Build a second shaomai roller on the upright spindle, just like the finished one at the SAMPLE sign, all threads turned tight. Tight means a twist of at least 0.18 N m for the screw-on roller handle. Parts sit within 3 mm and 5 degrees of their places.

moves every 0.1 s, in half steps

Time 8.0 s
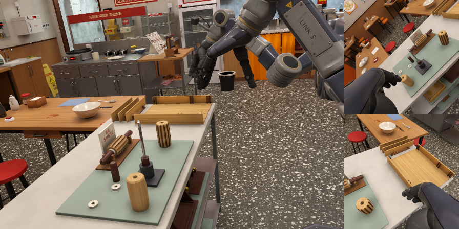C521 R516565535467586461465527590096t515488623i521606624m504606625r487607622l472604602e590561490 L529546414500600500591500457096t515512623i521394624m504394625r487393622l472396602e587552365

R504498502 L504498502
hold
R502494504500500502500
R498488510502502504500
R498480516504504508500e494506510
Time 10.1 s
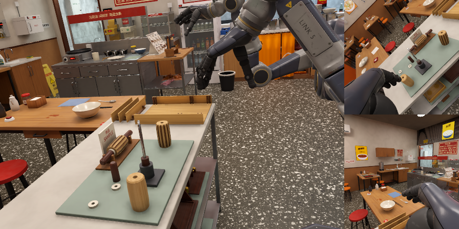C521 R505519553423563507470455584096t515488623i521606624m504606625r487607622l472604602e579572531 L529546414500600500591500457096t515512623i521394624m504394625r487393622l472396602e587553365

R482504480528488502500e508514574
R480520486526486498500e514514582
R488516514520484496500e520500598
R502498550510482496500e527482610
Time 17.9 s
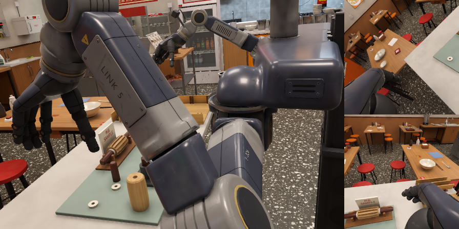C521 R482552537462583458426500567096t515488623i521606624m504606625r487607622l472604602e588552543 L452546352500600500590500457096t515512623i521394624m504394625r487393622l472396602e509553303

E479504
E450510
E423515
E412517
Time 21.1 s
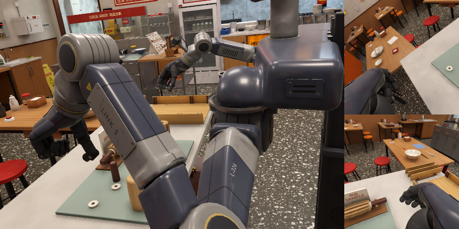C521 R482579533453583469445500583068t515508625i521589626m504592625r488593622l473595607e595561542 L445564368502599512595502468031t516485609i516423607m506456574r490460566l478461560e504564305

R507598481501528502500t500494499i500503500m500501500 L477572564514488498500t499499501i500503500m500500499l501500499e478542515
R507590481500526500500m500501500 L475572565513488499500t500495500i501506499m500500497r500500497l501500497
R504572485500520500500 L475572565513486499500t500499499i500501500m501500500r500500499l501500499
R503548492500514500500t500497500 L475574565515486499500t501499497i500497500m500500501r500500501
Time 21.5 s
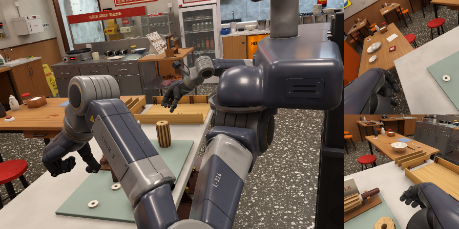C521 R483599529448582478461500592074t515503624i521592626m504592625r488593622l473595607e594572541 L439580383503598522597502478025t515482608i517427607m506456573r490460564l479461558e498573309

R503524496e493512499 L475574565515486499500l500500501
R503508496500502500500e498500501 L477572564513486499500r500500501l500500501
L477572564513488499500
L475572565513488500500e478548537
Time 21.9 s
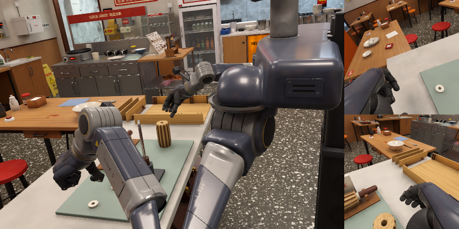C521 R483602529447582480464500593075t515501625i521592626m504592625r488593622l473595607e593573541 L434595396502595531599503487028t516482606i516423607m506456574r490460566l479461559e492584315

L474574563513486499500e480548538
L474574563513486499500e481550544
L474574563514486498500e485552549
L474574563514486498500e489552552
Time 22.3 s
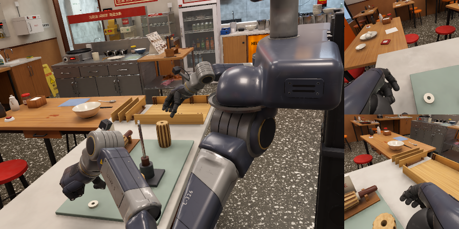C521 R483602529447582480464500593075t515502625i521592626m504592625r488593622l473595607e593573541 L427613413500591542600501498028t516482606i516423607m506456574r490460566l479461560e488595325

L475570560513486500500e493550550
L477564555512486501500e494544549
L482550542509490500500
R502498499 L489534527506494499500
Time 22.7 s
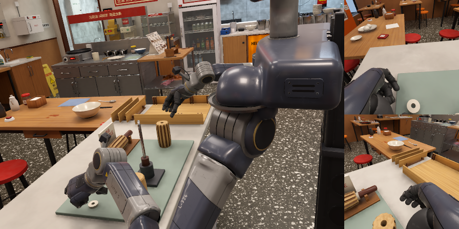C521 R483602529447582480464500593075t515502625i521592626m504592625r488593622l473595607e593573541 L422627426497587549600500506028t516482606i516423607m506456574r490460566l479461560e487604335

L495518513
hold
L499500498500498500500
hold
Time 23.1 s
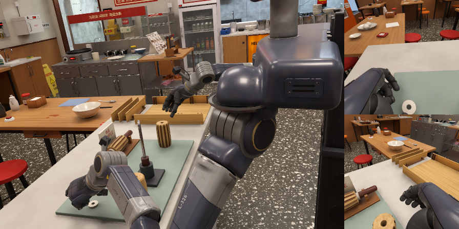C521 R483602529447582480464500593075t515502625i521592626m504592625r488593622l473595607e593573541 L421629428496586550600500508028t516482606i516423607m506456574r490460566l479461560e487605337

L501498497
R499504498 L500504500
R493514494 L500512504
R484530490 L498526510
